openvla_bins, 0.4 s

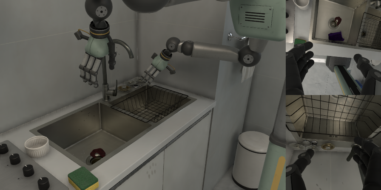R 39 -99 1443, -49 66 57, -43 38 -82, 89, tips 0 -54 145, 23 53 147, 0 53 147, -23 54 147. L -141 -75 887, -8 75 66, 55 -52 65, 92, tips 0 57 146, 23 -53 147, 0 -53 147, -23 -53 147. Camera 826, 0 -91 -42

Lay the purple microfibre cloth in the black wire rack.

188 139 102 126 145 126 181 128 128 128 128 128 128 128 128 128 128 128 128 153 169 138 140 122 129 159 128 122 128 128 130 128 128 130 128 128 130 128
